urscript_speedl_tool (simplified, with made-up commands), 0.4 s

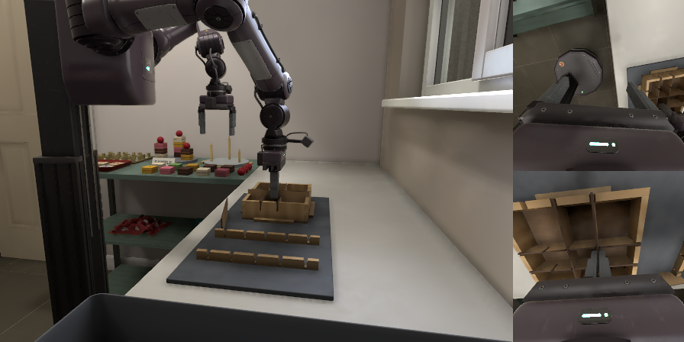R 49 238 894, 0 100 0, -20 0 -98, 2. L -136 91 1173, -1 100 0, 89 0 -46, 110. Base. Camera 301, 0 19 98, 100 0 0

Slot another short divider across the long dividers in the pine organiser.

right: speedl(in_tool([0.000, 0.002, 0.027, 0.00, 0.00, 0.00]), a=5)
right: rq_move(255)
left: speedl(in_tool([0.000, 0.000, 0.000, 0.00, 0.00, 0.00]), a=5)
left: rq_move(0)
set_base([0.000, 0.000, 0.000])
